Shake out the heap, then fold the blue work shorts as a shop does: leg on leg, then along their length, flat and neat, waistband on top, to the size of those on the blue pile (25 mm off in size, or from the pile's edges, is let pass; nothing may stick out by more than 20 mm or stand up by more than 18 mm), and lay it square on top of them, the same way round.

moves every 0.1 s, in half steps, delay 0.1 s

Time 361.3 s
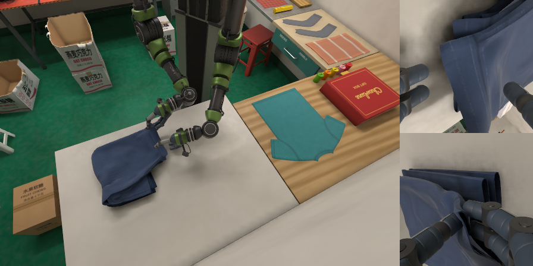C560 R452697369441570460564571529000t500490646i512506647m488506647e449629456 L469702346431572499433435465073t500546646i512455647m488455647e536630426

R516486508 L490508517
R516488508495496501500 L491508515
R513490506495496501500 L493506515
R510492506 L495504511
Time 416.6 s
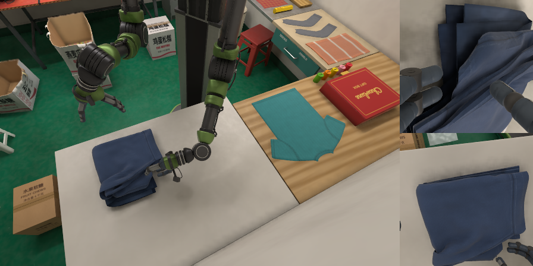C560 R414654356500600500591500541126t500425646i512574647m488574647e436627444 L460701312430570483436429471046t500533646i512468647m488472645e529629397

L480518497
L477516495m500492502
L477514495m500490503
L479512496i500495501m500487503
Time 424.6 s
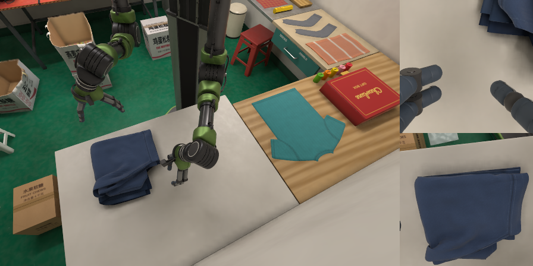C560 R413654356500600500591500541126t500425646i512574647m488574647e426628444 L481683304468591473454510588047t500533646i512468647m488468647e516629390

R558500509500494500500 B515492488
R559500508500494500500 B515491488
R558498509500494500500 B515491488
R558498509500494500500 B515491489
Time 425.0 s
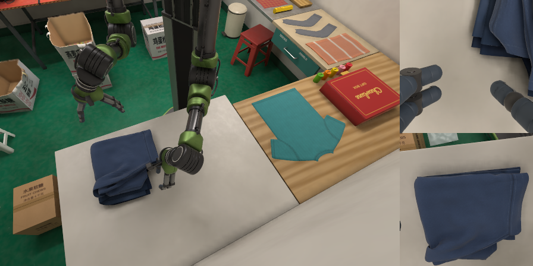C560 R413654356500600500591500541126t500425646i512574647m488574647e421628444 L469683301467591474457510590047t500533646i512468647m488468647e508629385

R555498510500494500500 B515492489
R554500507500494500500 B514492489
R553500509 B513492489
R551500508498496499500 B513492490
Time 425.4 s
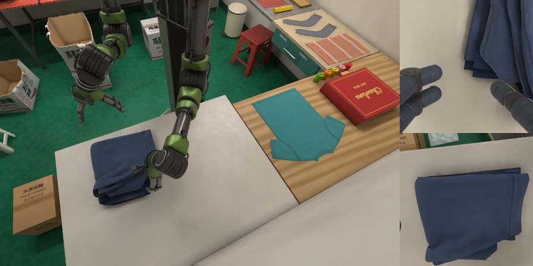C560 R413654356499600500591501541126t500425646i512574647m488574647e417628443 L458683298466591475460510591047t500533646i512468647m488468647e499629382

R549498509499496497500 B512493491
R544498508501494498500 B511494492
R541498506 B510494492
R538498507500496500500 B510495493
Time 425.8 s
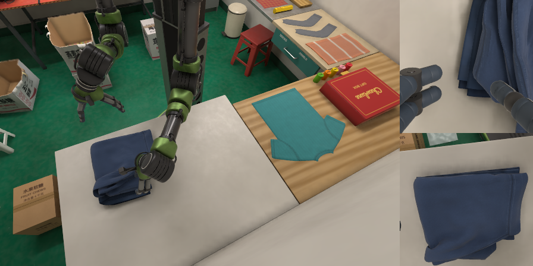C560 R413654356500600500591500541126t500425646i512574647m488574647e413628442 L449683297466591476462510592047t500533646i512468647m488468647e493629379

R532498505 B508495494
R527500505500496500500 B507496495
R522498506 B505497495
R517498506 B504498496
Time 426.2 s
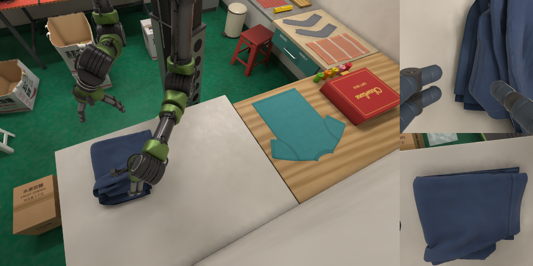C560 R413654356500600500591500542126t500425646i512574647m488574647e411628442 L444683296465591477464510593047t500533646i512468647m488468647e488629377

R511498505 B503498498
R508498502
hold
hold
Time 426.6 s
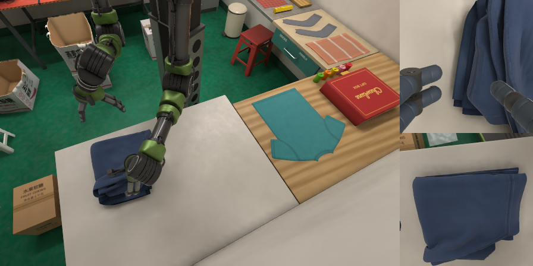C560 R414654356500600500591500541126t500425646i512574647m488574647e411628442 L442683295465591477464510593047t500533646i512468647m488468647e487629376

hold
L501504503503500499500t500498500i500502500m500501500
L499510502505500499500t500494499i500504499m500504499
L497518501508500498500t500497499i500502499m500502499
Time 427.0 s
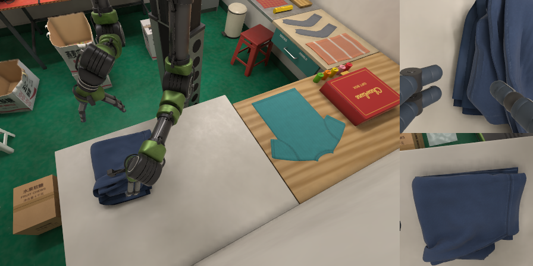C560 R414653356500600500591500541126t500425646i512574647m488574647e411628442 L442684295465591478464509593044t500531646i512470647m488469647e487629376

L497526501511500497500t500492498i500507499m500507499
L497532501514500497500t500499500i500501500m500501500
L498536499515500495500t500492498i500506499m500505499
L498538499516500496500t500500501i500502501m500502501
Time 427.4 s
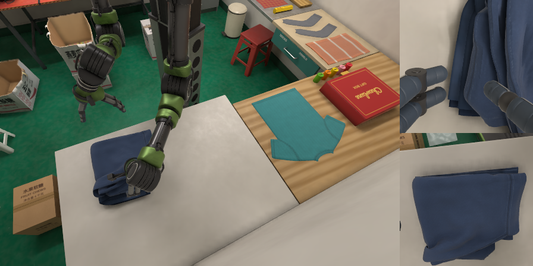C560 R414654356500600500591500541126t500425646i512574647m488574647e411628442 L442689295467593485464503593035t500526644i512474646m488473646e486628371

L498540499516500496500t500497500i500503500m500503500
L497538501516500496500t500490497i500509498m500509498
L497536501515500495500t500500501i500501500m500500501
L499536502515500495500t500497500i500504500m500503500
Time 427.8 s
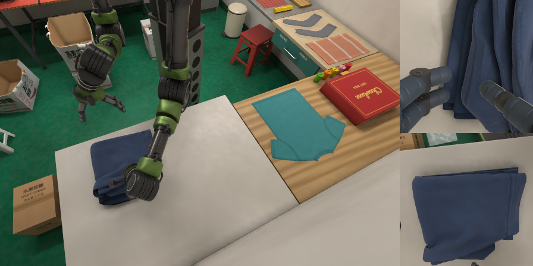C560 R414654356500600500591500541126t500425646i512574647m488574647e411628442 L442696295469595494464494593022t500518643i512480645m488479645e484626364

L499534502512500496500t500504502i500498501m500499501
L498532503512500496500t500499500i500501500m500501500
L498528503509500496500t500502501i500499501
L498522503509500496500
